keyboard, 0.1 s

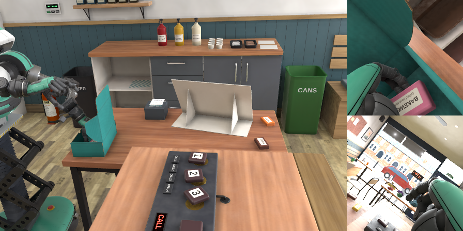R -418 428 1099, 69 72 9, 71 -70 9, 55, tips 15 -1 124, 15 94 125, 6 43 74, -10 40 66, -21 39 60. L -436 777 1358, 0 100 0, -97 -1 24, 44, tips 16 -17 125, 23 -76 125, 6 -76 125, -10 -42 56, -22 -42 51. Base. Camera 814, -2 43 90, 100 5 0

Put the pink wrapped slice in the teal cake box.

R> x1 L> f6 x15
